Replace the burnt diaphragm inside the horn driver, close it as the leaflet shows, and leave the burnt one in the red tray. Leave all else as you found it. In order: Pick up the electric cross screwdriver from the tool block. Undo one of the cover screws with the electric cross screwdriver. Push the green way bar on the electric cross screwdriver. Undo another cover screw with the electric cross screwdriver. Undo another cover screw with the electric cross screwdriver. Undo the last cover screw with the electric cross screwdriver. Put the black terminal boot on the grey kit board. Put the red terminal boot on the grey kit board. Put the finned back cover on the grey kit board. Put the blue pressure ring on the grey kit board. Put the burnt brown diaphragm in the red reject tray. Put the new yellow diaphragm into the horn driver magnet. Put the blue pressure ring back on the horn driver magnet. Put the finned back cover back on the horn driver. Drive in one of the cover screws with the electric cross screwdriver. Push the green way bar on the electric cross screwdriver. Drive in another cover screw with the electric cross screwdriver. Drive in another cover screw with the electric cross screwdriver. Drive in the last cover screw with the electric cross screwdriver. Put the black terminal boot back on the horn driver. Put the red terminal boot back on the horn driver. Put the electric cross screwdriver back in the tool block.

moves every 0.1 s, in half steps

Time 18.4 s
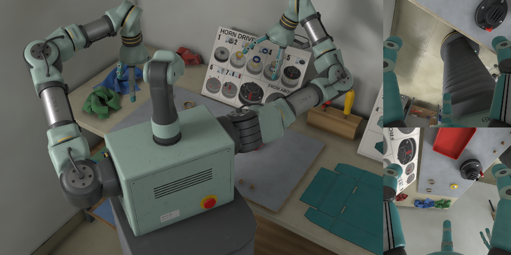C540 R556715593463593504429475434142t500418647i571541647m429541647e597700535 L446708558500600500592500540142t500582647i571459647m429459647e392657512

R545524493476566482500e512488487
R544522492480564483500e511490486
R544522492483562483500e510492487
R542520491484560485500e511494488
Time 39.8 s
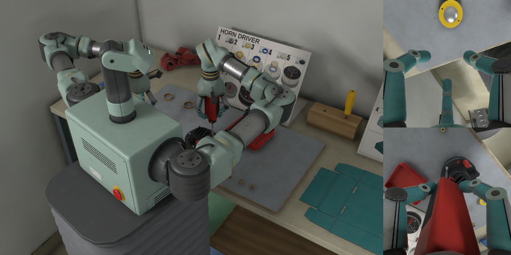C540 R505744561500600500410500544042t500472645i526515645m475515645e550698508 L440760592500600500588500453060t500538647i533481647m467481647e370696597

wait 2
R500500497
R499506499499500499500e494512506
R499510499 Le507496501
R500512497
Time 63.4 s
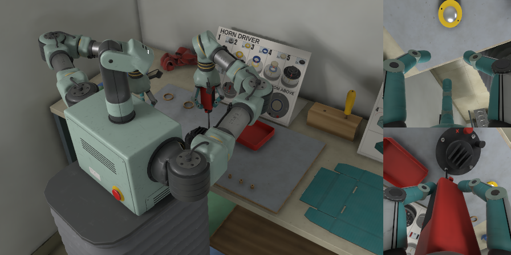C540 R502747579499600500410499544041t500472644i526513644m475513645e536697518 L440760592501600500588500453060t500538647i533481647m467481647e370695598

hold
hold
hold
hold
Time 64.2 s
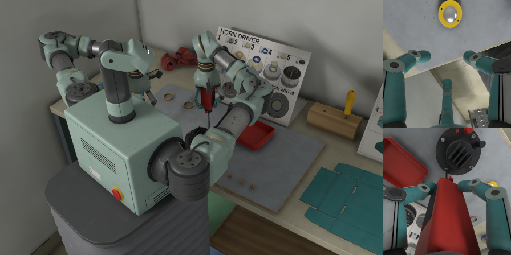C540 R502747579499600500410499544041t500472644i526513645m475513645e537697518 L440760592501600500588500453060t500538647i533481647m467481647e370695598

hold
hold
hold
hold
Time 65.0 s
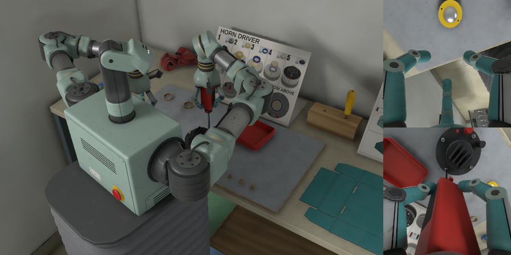C540 R502747579499600500410499544041t500472644i526513645m475513645e537697518 L440760592501600500588500453060t500538647i533481647m467481647e370695598

R498512496 L528500480t500487500i489506500m511506500
R500506497 L549502464t500487500i489506500m511506500
R501494496 L565502452i489506500m511506500
R501478496e497498503 L582506440t500491497i490506496m510506496
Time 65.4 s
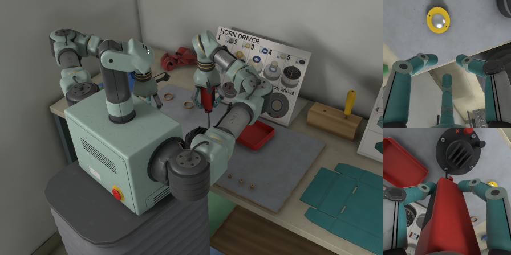C540 R502747580499600499410500544041t500472644i526513645m475513645e536697518 L448761586500600500588500453032t500524647i521488647m479488647e378695602

R503462491e500484500 L595506430t500497500i497502500m503502500e630496538
R519448471500506500500 L600506424500502500500t500492497i491505496m509505496e642500534
R540446447501512499500 L603504421t500486494i483510491m517510491
R563458419500520500500 L602506423t500502501i502499501m498499501
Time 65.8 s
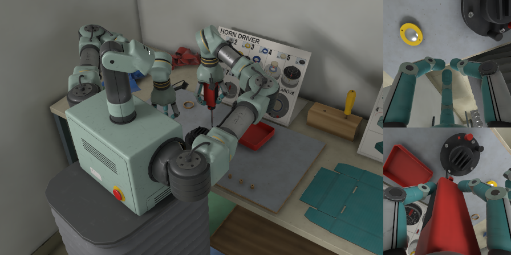C540 R506740575500600500412500548041t500472644i526513645m475513645e540694516 L465762574500600500588500452004t500512642i508496641m492496641e402695608

R580468405500524500500 L600506424
R588478396500526500500 L589510433
R590484392500526500500 L574512443
R590486392499524501500 L551514461
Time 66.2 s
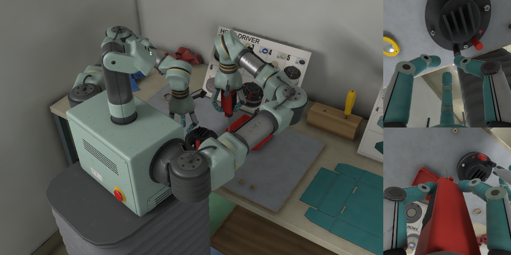C540 R521737558499600501421499561041t500472644i526513645m475513645e557694502 L481764564500600500588500452026t500521647i518490646m482490646e425697608

R587484392499524501500 L532512472
R588484393497524500500 L515508484
R590484392499526499500
R590484392499526499500
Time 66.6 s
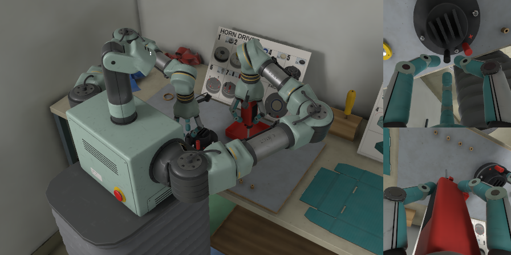C540 R537735540499600500430499572041t500472644i526513645m475513645e570694483 L484766561500600500588500452026t500521647i518489646m482489646e431699607

R587484395500526500500
R579486404500522500500
R568488418500520500500
R551490438499514499500
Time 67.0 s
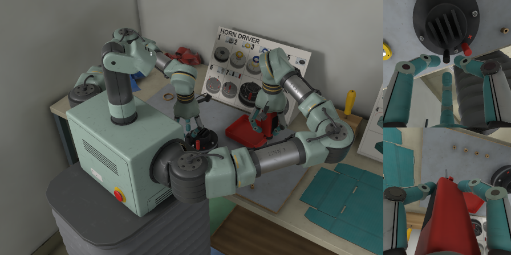C540 R551733524499600501440499580041t500472644i526513645m475513645e578694463 L484766561500600500588500452026t500521647i518489646m482489646e431699607

R534492458497510500500
R518494476
hold
hold
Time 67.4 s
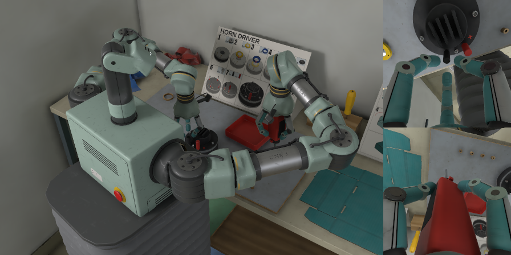C540 R554733520499600500443500582041t500472644i526513645m475513645e579693457 L484766561500600500588500452026t500521647i518489646m482489646e431699607

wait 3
R497496500 L497498500
R496496502
hold
L497498500
hold
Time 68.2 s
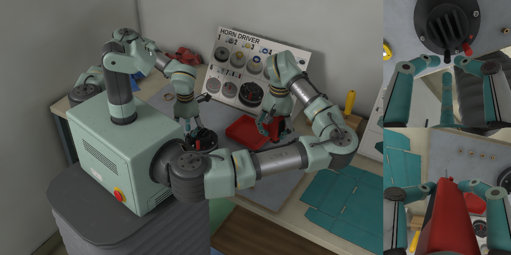C540 R554733520499600500443500582041t500472644i526513645m475513645e579693457 L483766562500600500588500452026t500521647i518489646m482489646e431699607

hold
hold
L497512497
L497526497
L497536497
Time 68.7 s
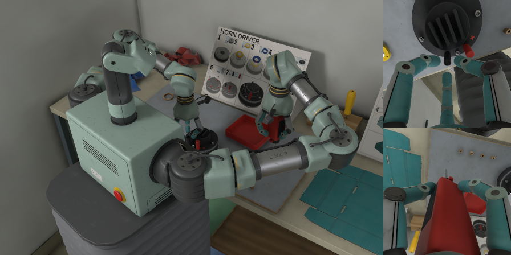C540 R554733520499600500443500582041t500472644i526513645m475513645e579693457 L483769561500600500588500452026t500521647i518489646m482489646e430700607

L499534499
L499524499
L499512499
hold
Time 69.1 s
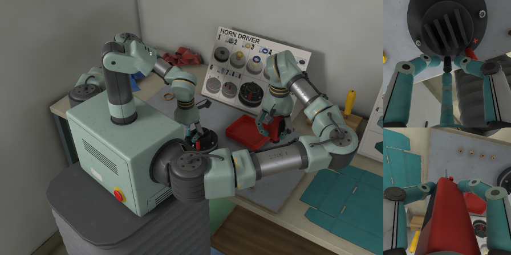C540 R554733520499600500443500582041t500472644i526513645m475513645e579693457 L483773561500600500588500452026t500521647i518489646m482489646e431703606

L497500497
hold
Lt500495500i496502500m504502500
L499498499
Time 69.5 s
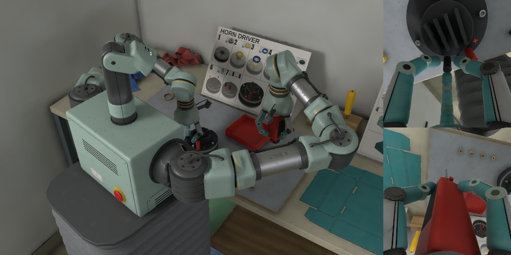C540 R554733520499600500443500582041t500472644i526513645m475513645e579693457 L483773561500600500588500452022t500519647i517490646m483490646e431704606

Lt500495500
Lt500495500i496502500m504502500
Lt500495500i496502500m504502500
Lt500495500i496502500m504502500
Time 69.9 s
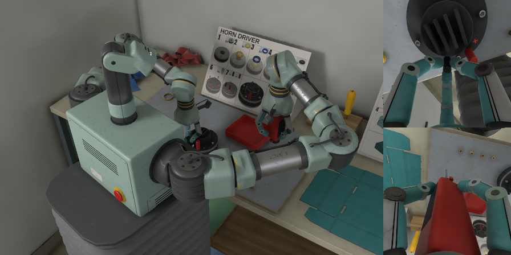C540 R554733520499600500443500582041t500472644i526513645m475513645e579693457 L483773561500600500588500452012t500514647i512493646m488493646e431704606

Lt500500499i496502500m504502500
Lt500498499i499501499m501501499
Lt500487493i486509491m514509491
Lt500476486i474516479m526516479
Lt500470480i467519470m533519470
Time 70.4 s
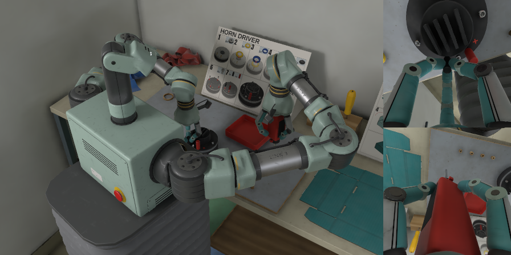C540 R554733520499600500443500582041t500472644i526513645m475513645e579693457 L483774561500600500588500452007t500512646i510494645m490494645e431704606

Li468519471
L497490497
L497478497t500472481
L497464497
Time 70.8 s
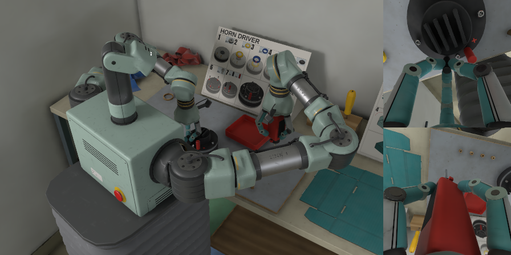C540 R554733520499600500443500582041t500472644i526513645m475513645e579693457 L484772561500600500588500452007t500511646i510494645m490494645e431703606

L497456500
L497460500
hold
L499488499
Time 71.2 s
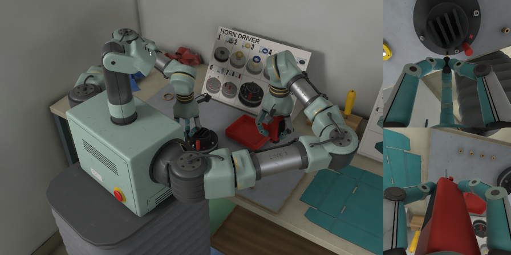C540 R554733520499600500443500582041t500472644i526513645m475513645e579693457 L483766561500600500588500452007t500511646i510494645m490494645e430699607

hold
hold
hold
L485498505
L466498512
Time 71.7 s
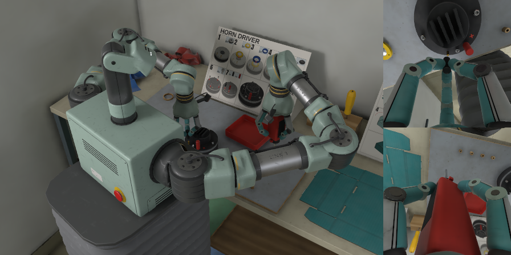C540 R554733520499600500443500582041t500472644i526513645m475513645e579693457 L482766562500600500588500452007t500511646i510494645m490494645e430699607

L442500522
L424502533
L406504540
L396510545
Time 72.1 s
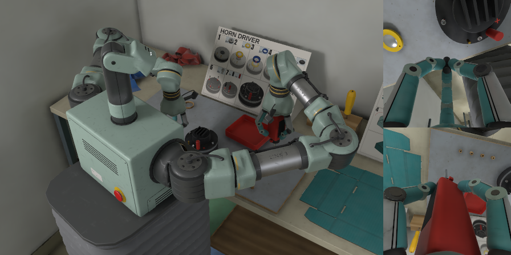C540 R554733520499600500443500582041t500472644i526513645m475513645e579693457 L470767568500600500588500452007t500511646i510494645m490494645e416699608

L393526545499500501500
L402544542
L423564531
L448572520
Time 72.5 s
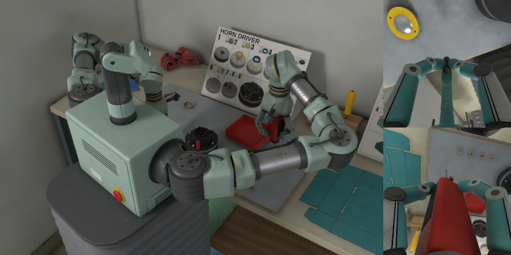C540 R554733520499600500443500582041t500472644i526513645m475513645e579693457 L454775575500600499588500452007t500511646i510494645m490494645e394701606

L471568511
L486554503
L494536500
L499522499
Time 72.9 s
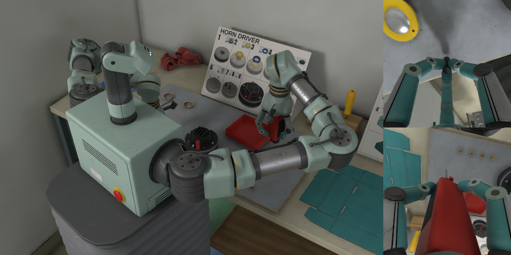C540 R554733520499600500443500582041t500472644i526513645m475513645e579693457 L451785576500600499588500452007t500511646i510494645m490494645e390707605

L500512497
L500506497t500479486i475516480m525516480
Lt500492496i491506495m509506495
Lt500501500i501500500m499500500
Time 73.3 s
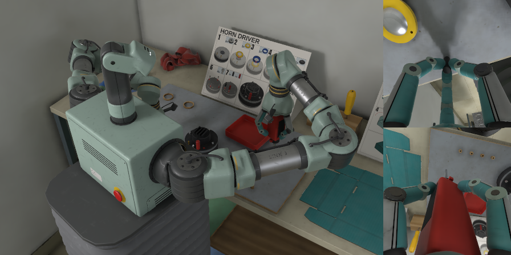C540 R554733520499600500443500582041t500472644i526513645m475513645e579693457 L452786576500600499588500452008t500512646i511494646m489493646e391708605

Lt500502500i501499500m498499500
Lt500503500i502498500m498498500
Lt500503500i503498500m497498500
Lt500507500i506496500m494497500
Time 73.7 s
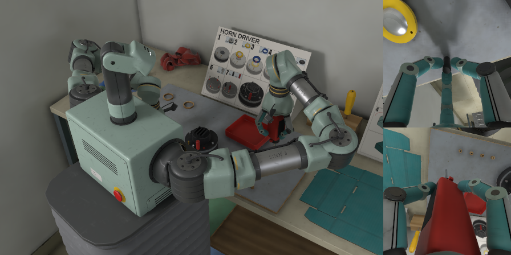C540 R554733520499600500443500582041t500472644i526513645m475513645e579693457 L452786576500600499588500452016t500516646i514491646m486491646e391708605

Li505498500
Li504498501m497499501
Lm498499501
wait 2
L499484499
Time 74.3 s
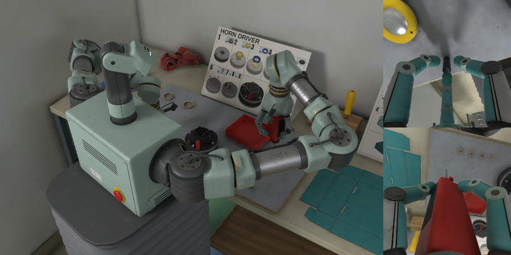C540 R554733520499600500443500582041t500472644i526513645m475513645e579693457 L452786576500600499588500452026t500521646i518489647m482489647e391708605

L500466497499498499500
L501446496500494500500
L506434494500486500500
L522428485500474500500
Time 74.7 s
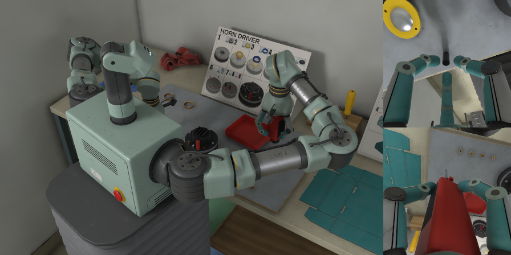C540 R554733520499600500443500582041t500472644i526513645m475513645e579693457 L452779575500600499589500455027t500521646i518489647m481489647e390704605

L542432476500466500500e557470513
Re499508504 L563444466500460500500e588478515
L574458460501458501500e606488516
L580472457501456501500e615506510
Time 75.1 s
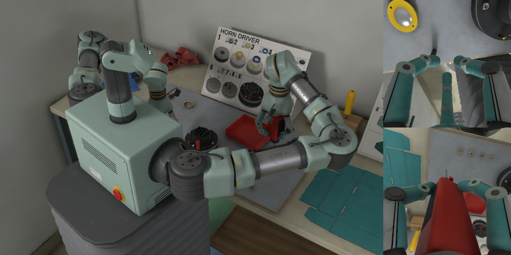C540 R554733520499600500443500582041t500472644i526513645m475513645e579694458 L461769571500600499597500475027t500521646i518489647m481489647e402700608

L582480454501456501500e616510506
L584484453500456500500e616516497
L584486453500458500500
L582488454501458499500
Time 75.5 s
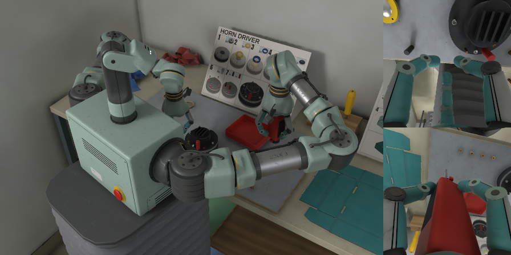C540 R554733520499600500443500582041t500472644i526513645m475513645e579694458 L476766564499600500600501501027t500521646i518489647m481489647e422702608

L580488457501460499500
Rt500524489m533481480 L570492462501464499500
L559496468500468500500
L540502475500476500500
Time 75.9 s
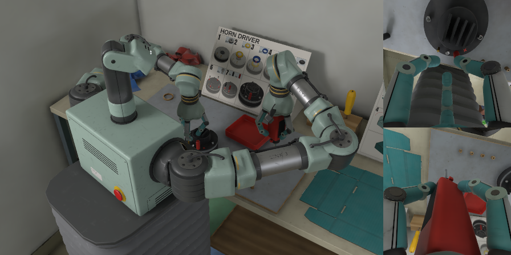C540 R554733520499600500443500582041t500472644i526513645m474513645e579694458 L488765557500600500597500523027t500521646i518489647m481489647e437705605

L525506485500484500500
L511504491
hold
hold
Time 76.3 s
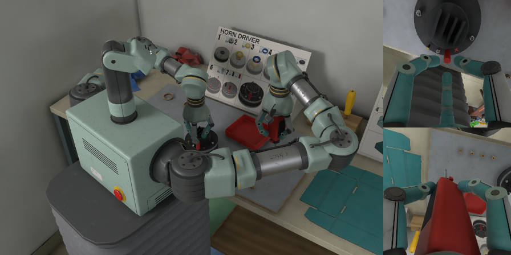C540 R554733520499600500443500582041t500472644i526513645m474513645e579694458 L492766555499600500595501530027t500521646i518489647m481489647e442706603

hold
L497512500
L497526500
L497536500
L497534500
